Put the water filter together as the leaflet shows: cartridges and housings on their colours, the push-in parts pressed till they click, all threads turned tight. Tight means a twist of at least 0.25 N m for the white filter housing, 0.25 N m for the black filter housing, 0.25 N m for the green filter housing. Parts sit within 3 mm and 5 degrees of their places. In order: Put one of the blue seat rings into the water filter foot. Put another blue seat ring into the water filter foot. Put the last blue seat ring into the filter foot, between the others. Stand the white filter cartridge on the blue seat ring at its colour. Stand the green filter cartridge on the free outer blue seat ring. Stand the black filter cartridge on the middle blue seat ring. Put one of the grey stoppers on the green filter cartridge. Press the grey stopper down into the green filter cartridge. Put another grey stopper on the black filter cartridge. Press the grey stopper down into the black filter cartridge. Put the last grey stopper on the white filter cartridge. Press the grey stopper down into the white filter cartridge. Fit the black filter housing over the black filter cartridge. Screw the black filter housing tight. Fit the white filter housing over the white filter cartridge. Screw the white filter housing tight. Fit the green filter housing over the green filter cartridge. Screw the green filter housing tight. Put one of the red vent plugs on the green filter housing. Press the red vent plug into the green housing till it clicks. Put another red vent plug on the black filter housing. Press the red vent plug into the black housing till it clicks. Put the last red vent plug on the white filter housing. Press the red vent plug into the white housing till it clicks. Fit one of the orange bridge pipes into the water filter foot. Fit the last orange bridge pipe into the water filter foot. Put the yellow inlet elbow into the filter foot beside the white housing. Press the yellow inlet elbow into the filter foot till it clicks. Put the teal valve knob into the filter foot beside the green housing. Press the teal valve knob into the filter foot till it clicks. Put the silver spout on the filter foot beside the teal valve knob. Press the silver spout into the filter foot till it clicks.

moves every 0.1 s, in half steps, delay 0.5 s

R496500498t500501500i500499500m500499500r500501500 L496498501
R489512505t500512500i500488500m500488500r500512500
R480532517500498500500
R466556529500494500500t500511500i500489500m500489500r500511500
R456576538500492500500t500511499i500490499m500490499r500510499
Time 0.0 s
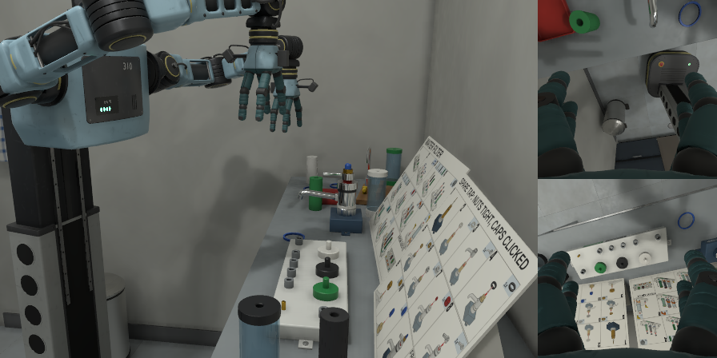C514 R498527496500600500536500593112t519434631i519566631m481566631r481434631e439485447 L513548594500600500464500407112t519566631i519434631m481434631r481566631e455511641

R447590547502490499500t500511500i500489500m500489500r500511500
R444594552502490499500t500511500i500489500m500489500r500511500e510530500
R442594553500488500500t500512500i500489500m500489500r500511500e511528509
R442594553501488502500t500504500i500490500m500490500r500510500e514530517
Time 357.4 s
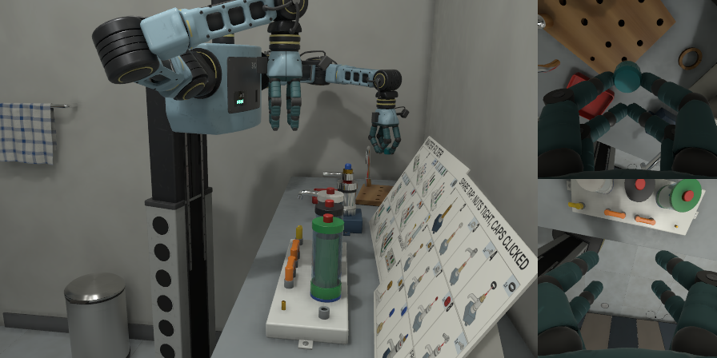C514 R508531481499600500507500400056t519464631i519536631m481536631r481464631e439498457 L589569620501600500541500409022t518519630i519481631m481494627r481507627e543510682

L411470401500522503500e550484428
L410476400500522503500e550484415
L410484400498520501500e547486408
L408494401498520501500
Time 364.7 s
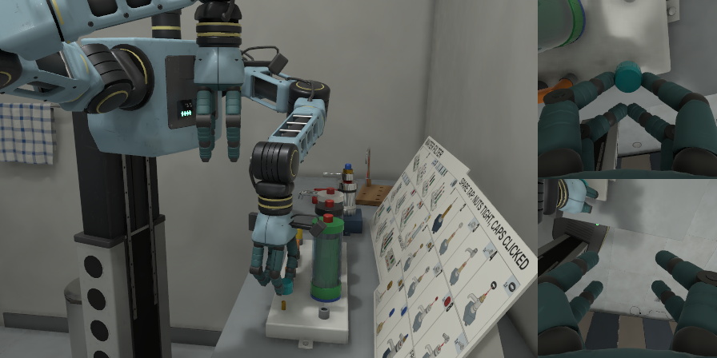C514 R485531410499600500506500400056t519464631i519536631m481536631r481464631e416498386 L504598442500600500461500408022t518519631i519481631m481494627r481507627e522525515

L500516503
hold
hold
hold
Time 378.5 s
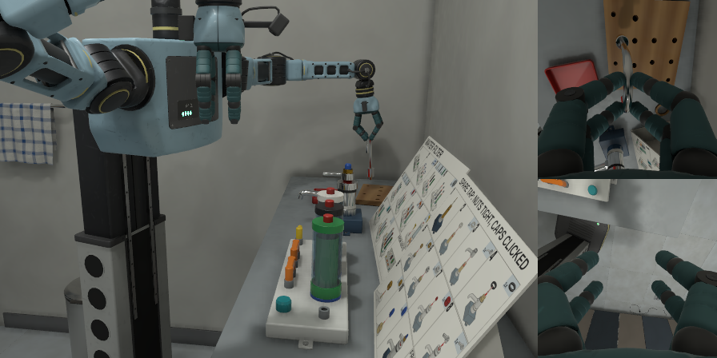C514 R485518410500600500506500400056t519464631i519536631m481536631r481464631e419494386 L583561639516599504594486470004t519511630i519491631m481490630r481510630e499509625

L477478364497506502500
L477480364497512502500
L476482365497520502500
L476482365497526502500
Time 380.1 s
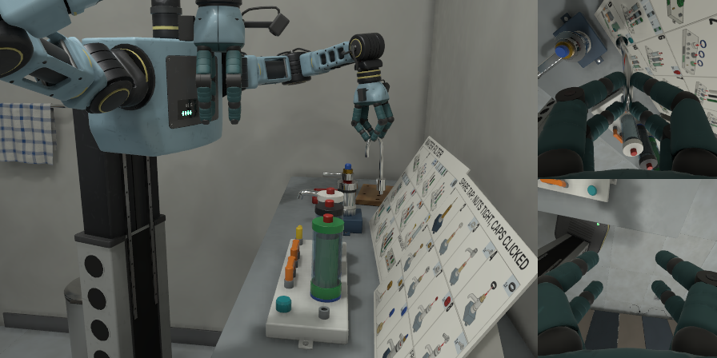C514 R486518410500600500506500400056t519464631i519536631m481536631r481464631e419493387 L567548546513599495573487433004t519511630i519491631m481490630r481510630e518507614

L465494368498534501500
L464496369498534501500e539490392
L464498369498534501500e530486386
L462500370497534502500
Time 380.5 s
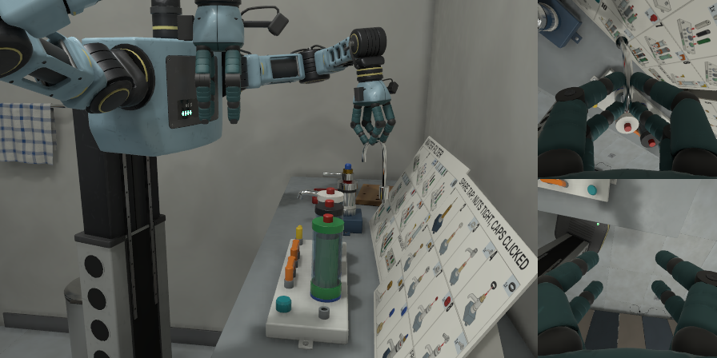C514 R485518410500600500506500400056t519464631i519536631m481536631r481464631e419493387 L562546519510599492555488417004t519511630i519491631m481490630r481510630e533505595

L459500372497534502500
L456502372497534502500
L453504374498534501500
L448508375497534500500
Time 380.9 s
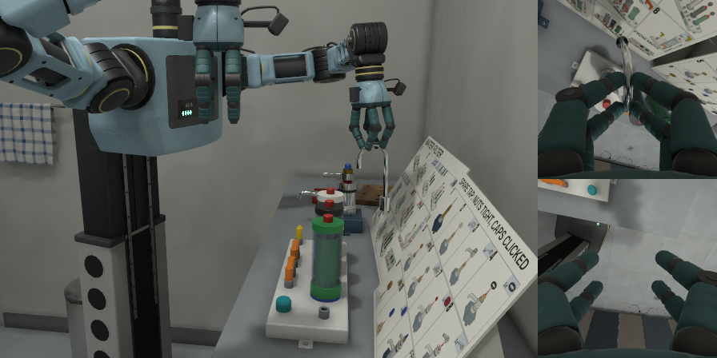C514 R485518410500600500506500400056t519464631i519536631m481536631r481464631e419493387 L555545495507599490537488408004t519511630i519491631m481490630r481510630e541503575

L443512378497532500500m500520489
L438514382498532501500
L433518388498532501500
L427524397498532501500
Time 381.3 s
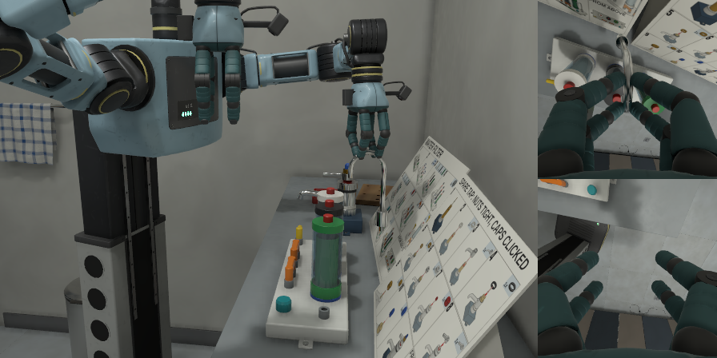C514 R485518409500600500506500400056t519464631i519536631m481536631r481464631e419494387 L548546472503599489516489402004t519511630i519491631m481490630r481510630e542503554

L418534408496522501500
L413542422497512500500
L419550447497504500500
L435548470
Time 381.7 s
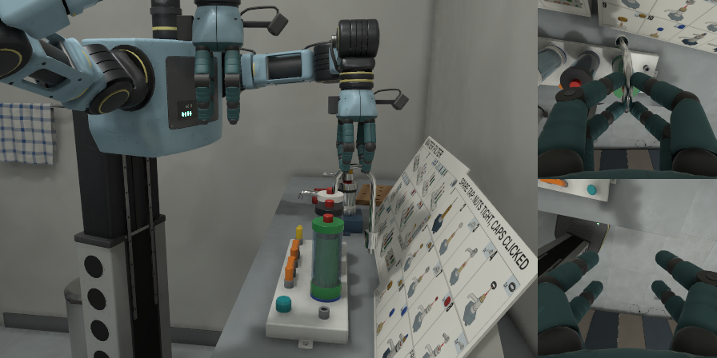C514 R485518409500600500506500400056t519464631i519536631m481536631r481464631e419494387 L537548450500599489497489401004t519511630i519491631m481490630r481510630e536503533

L460534489
hold
hold
hold
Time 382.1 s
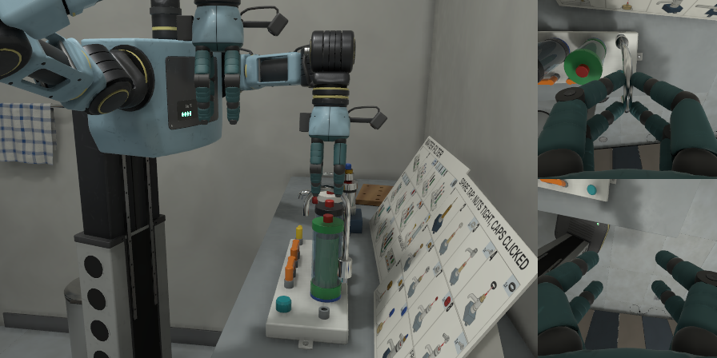C514 R485518409500600500506500400056t519464631i519536631m481536631r481464631e419494387 L524554436498599489487489402004t519511630i519491631m481490630r481510630e529505521

hold
hold
hold
L499498506
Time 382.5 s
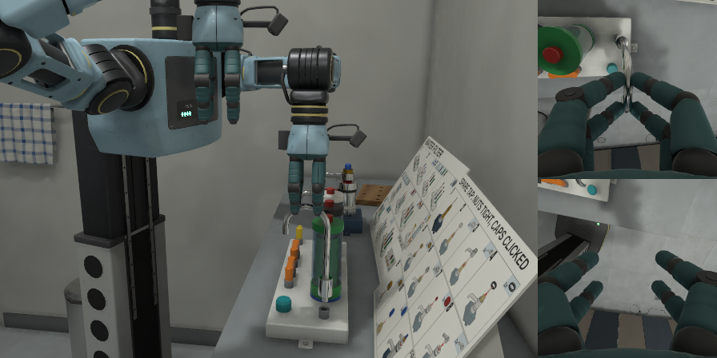C514 R485518409500600500506500400056t519464631i519536631m481536631r481464631e419494387 L517560434498599488486488402004t519511630i519491631m481490630r481510630e526508517

L500498507
hold
hold
L498498504
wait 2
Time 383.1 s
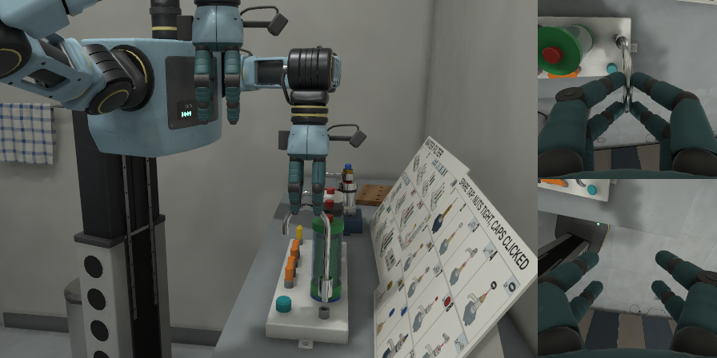C514 R485518409500600500506500400056t519464631i519536631m481536631r481464631e419494387 L517560434498599488486488402004t519511630i519491631m481490630r481510630e526508517

L498508504502496499500
L496520505504492499500
L496526505
L496524505
L498522504
L498518504
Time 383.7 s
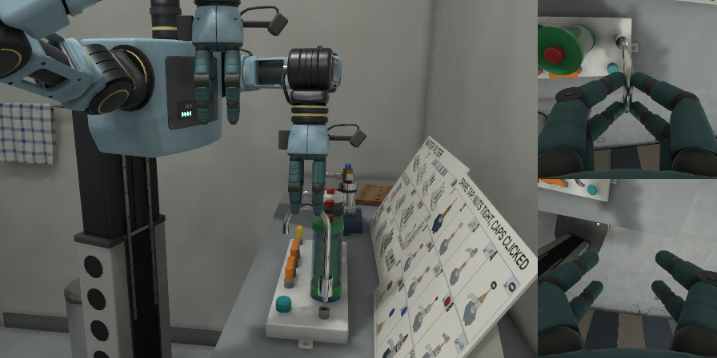C514 R485518409500600500506500400056t519464631i519536631m481536631r481464631e419494387 L517560434498599488487488402004t519511630i519491631m481490630r481510630e526508517

L501512504
hold
hold
hold
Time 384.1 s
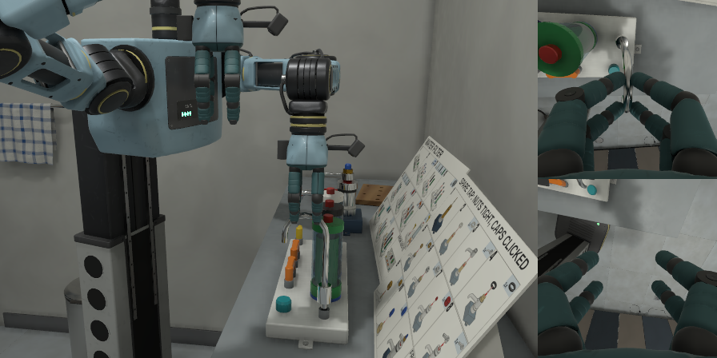C514 R485518409500600500506500400056t519464631i519536631m481536631r481464631e419494387 L517565434499599490490490401004t519511630i519491631m481490630r481510630e526510517

Lt500490496i500516493m500515492r500484492
Lt500497499i500506498m500505498r500494498
Lt500501500i500499500m500499500r500501500
L498496504t500503500i500497500m500497500r500503500
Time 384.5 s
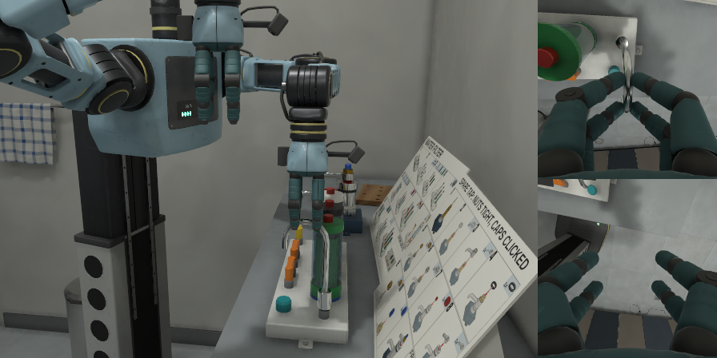C514 R485518409500600500506500400056t519464631i519536631m481536631r481464631e419494387 L517567434499599490490490401004t519511630i519491631m481490630r481510630e526511517

L493486505497504500500t500503500i500497500m500497500r500504500
L490474507496508501500
L490476507496508501500t500502500i500496500m500498500r500503500
Lm500498500r500503500
L498496504t500501500
hold
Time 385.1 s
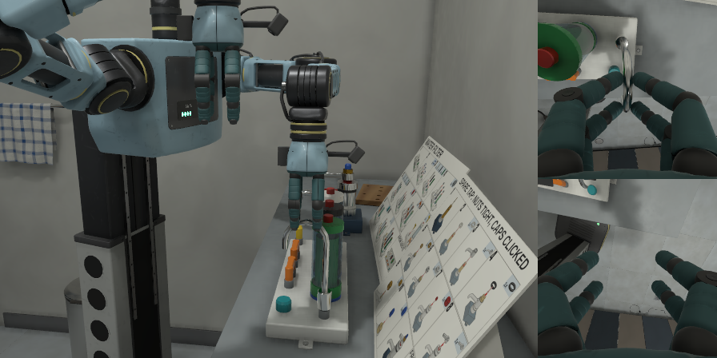C514 R485518409500600500506500400056t519464631i519536631m481536631r481464631e419494387 L517566435499599490489490401010t519514630i519488631m481487631r481512631e526511517

Lt500501500
Lt500496501i500506500m500504501r500496501
Lr500496500
Lm500504500r500495500
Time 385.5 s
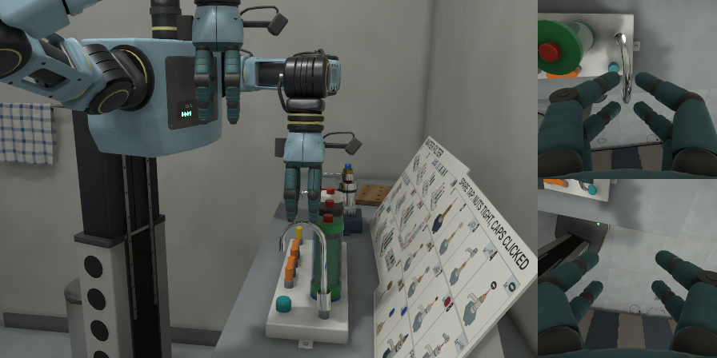C514 R485518409500600500506500400056t519464631i519536631m481536631r481464631e419494387 L516563435498599488486488402015t519515630i519484631m481484631r481516631e527509518

Lt500494500i500506500m500506500r500494500
Lt500494500i500506500m500506500
Lt500494500i500506500m500505500r500495500
Lt500496500m500505500r500495500
L498504504t500489494i500517491m500516492r500484492
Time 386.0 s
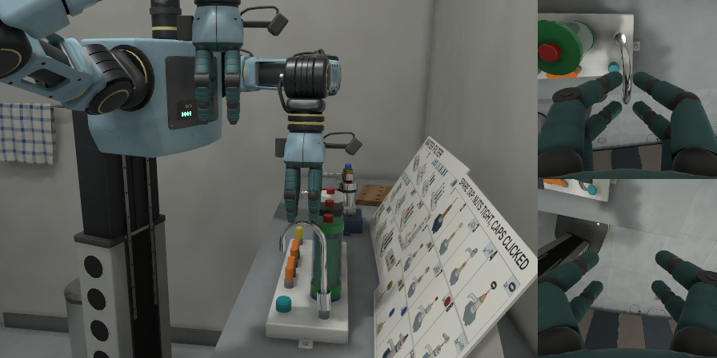C514 R485518409500600500506500400056t519464631i519536631m481536631r481464631e419494387 L516563435498599488486488402008t519512631i519488631m481487631r481513631e527510518

L500508503t500493497i500511495m500509496r500491496
L504510502t500495498i500507497m500505498r500495498
L508510501t500496498i500506497
L507514503t500496498
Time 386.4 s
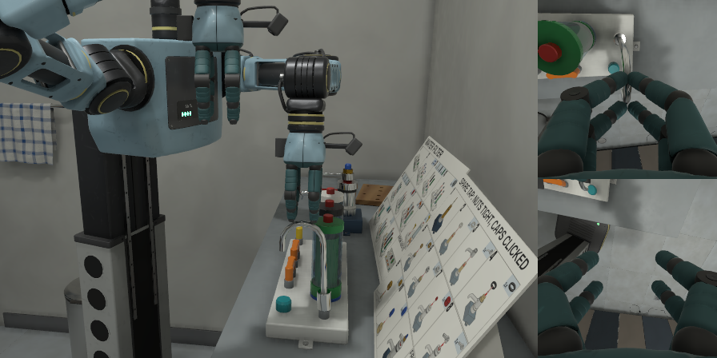C514 R485518409500600500506500400056t519464631i519536631m481536631r481464631e419494387 L516563435498599488486488402000t519507632i519493632m481493631r481508631e527510518

L505518504t500494497i500510495m500508496r500492496
L504524502
L506528501t500493498i500511496m500508497r500492497
L506526501
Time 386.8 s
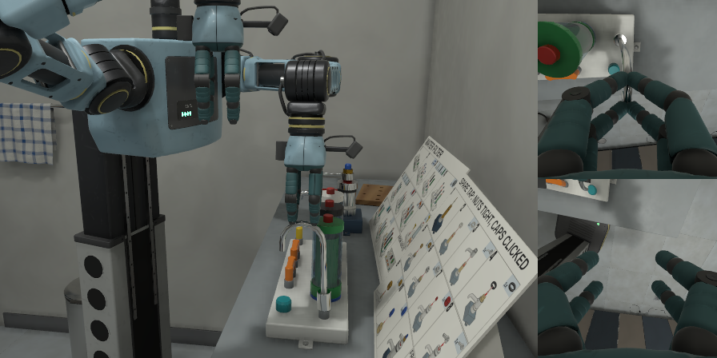C514 R485518409500600500506500400056t519464631i519536631m481536631r481464631e419494387 L516565435498599488486488402000t519506631i519494632m481494631r481506631e527510518

hold
L501514502t500493497
L501500502
L500482503m500507497
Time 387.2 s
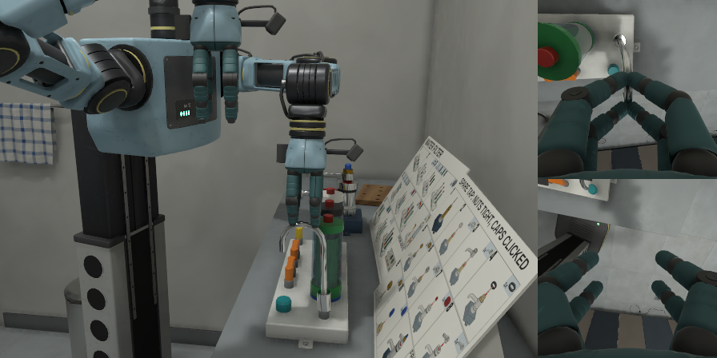C514 R484518410500600500506500400056t519464631i519536631m481536631r481464631e419494387 L517566435498599487486487402000t519506631i519494631m481495630r481506630e527511518

L500466503
L495468503
Li500511495m500509496r500491496
L496492505t500492496i500513494m500510495r500489495
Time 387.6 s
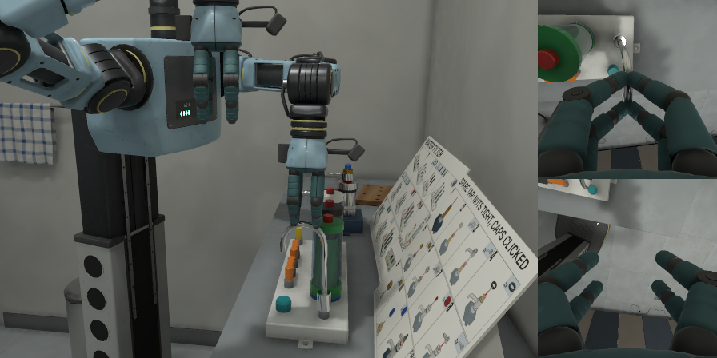C514 R485518410500600500506500400056t519464631i519536631m481536631r481464631e419494387 L517565435497599487486487402000t519506632i519494632m481495630r481506630e527511518

Lt500491496i500514493m500512495r500488495
Lt500490495i500515492m500513493r500486493
L500500503t500489495i500517491m500514493r500485493
Li500517491m500515492r500485492
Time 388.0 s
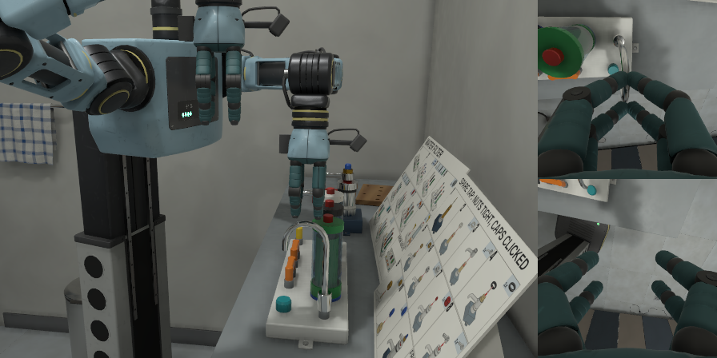C514 R485518409500600500506500400056t519464631i519536631m481536631r481464631e419494387 L517561435498599488486488402000t519506631i519494632m481495631r481506631e527509518

Lt500491496i500514493m500512494r500488494
Lt500497498i500506497m500504498r500496498
Li500505497r500497498
L500494503t500498498i500504497m500503498r500497498
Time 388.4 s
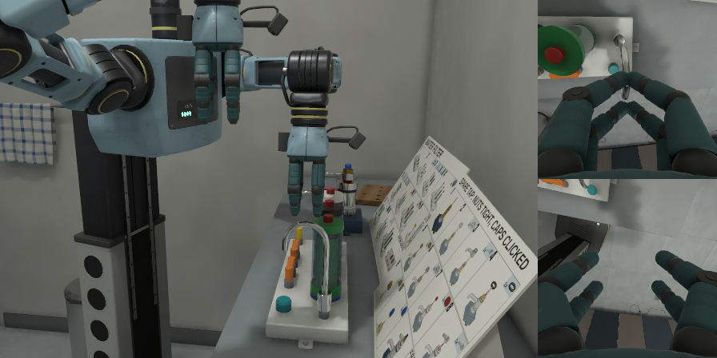C514 R485518409500600500506500400056t519464631i519536631m481536631r481464631e419494387 L517561435498599488486488402000t519505631i519494632m481495631r481506631e527508518

L500474503t500507500i500494499m500493500r500507500
L500450503t500524501i500477501m500477501r500522501
L498426501t500532500i500468500m500468500r500531500
L497414502i500473500r500526500
L498418504t500513499
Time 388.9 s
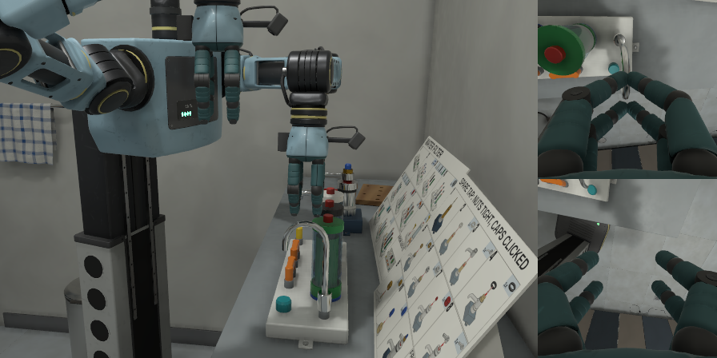C514 R485518409500600500506500400056t519464631i519536631m481536631r481464631e419494387 L517561435498599488486488402000t519506631i519494632m481494631r481506631e527508518

L498434504
L498460504t500501500m500498500
hold
hold
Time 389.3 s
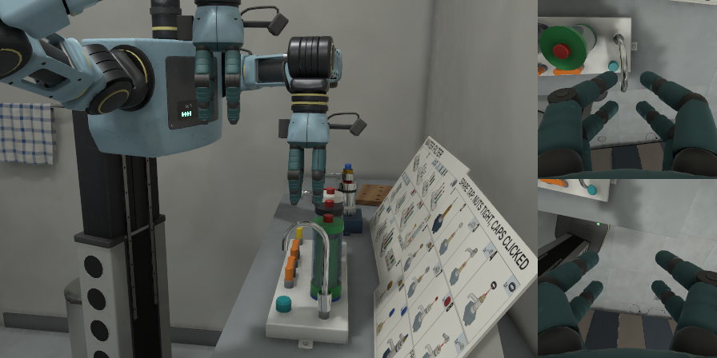C514 R485518409500600500506500400056t519464631i519536631m481536631r481464631e419494387 L517553435498599488486488402033t519526632i519477632m481477632r481523632e527505518

Lt500499500i500501500r500499500
hold
hold
hold
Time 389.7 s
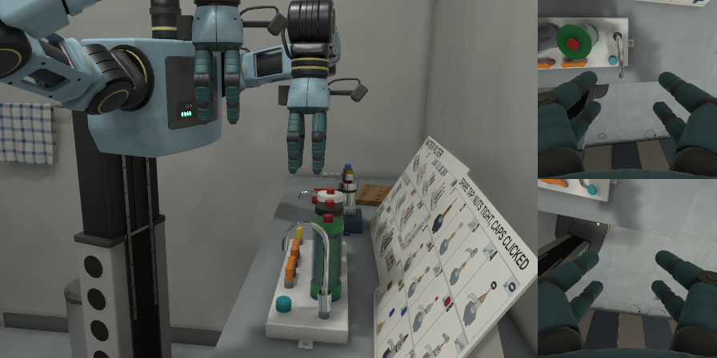C514 R485518409500600500506500400056t519464631i519536631m481536631r481464631e419494387 L517541435498599488486488402061t519539631i519461631m481462631r481538631e525499517

hold
hold
hold
hold
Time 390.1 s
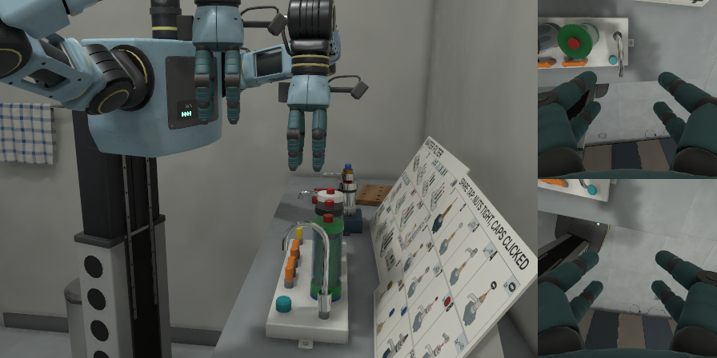C514 R485518409500600500506500400056t519464631i519536631m481536631r481464631e419494387 L517541435498599488486488402061t519539631i519462631m481461631r481538631e525499517

hold
hold
hold
hold
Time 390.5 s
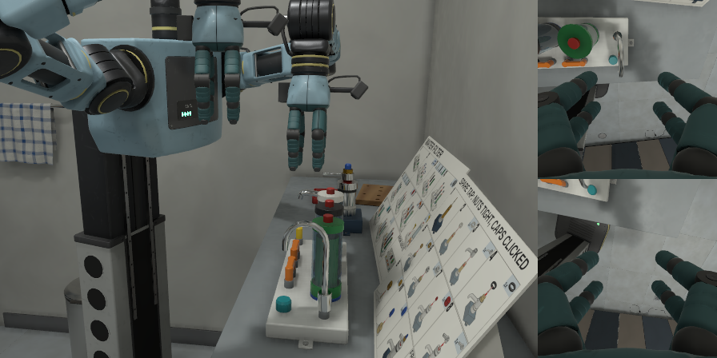C514 R485518409500600500506500400056t519464631i519536631m481536631r481464631e419494387 L517541435498599488486488402060t519538631i519462631m481461631r481538631e525499517

done
